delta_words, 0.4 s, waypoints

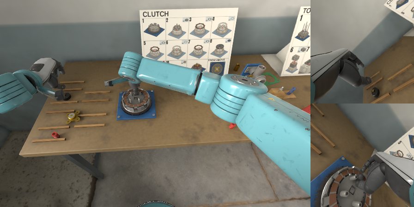R -79 465 431, 5 100 -5, -9 5 99, 2, tips 18 34 106, 18 58 109, 7 43 68. L -337 359 390, -8 89 45, 12 46 -88, 25, tips 15 -19 125, 15 -74 125, 6 -44 74. Base. Camera 1301, 0 79 61, 100 0 0

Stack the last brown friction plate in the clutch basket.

R right 0 tipaway 0 open 4t500496500i500503500m500500500 L right 0 open 1t500500500i500500500m500500500 B500500500
